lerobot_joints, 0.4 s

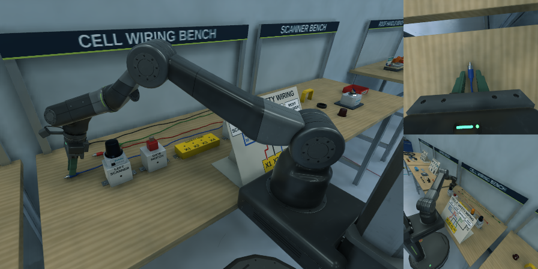R joints -43 75 36 16 58 -53, 624 519 33, 0 31 -95, 100 -1 0, 24. Torso joints 544. Base. Camera -154 504 553, 69 -51 -51, -59 -81 2
{"j1.pos": -43.4, "j2.pos": 74.8, "j3.pos": 35.5, "j4.pos": 15.6, "j5.pos": 57.9, "j6.pos": -53.0, "grip.pos": 22, "t1.pos": 543.8, "forward.pos": 0.0, "left.pos": 0.0, "turn_left.pos": 0.0}

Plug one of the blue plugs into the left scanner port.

{"j1.pos": -43.4, "j2.pos": 76.1, "j3.pos": 35.6, "j4.pos": 15.9, "j5.pos": 56.5, "j6.pos": -53.4, "grip.pos": 22, "t1.pos": 543.9, "forward.pos": -0.2, "left.pos": 0.1, "turn_left.pos": 0.0}
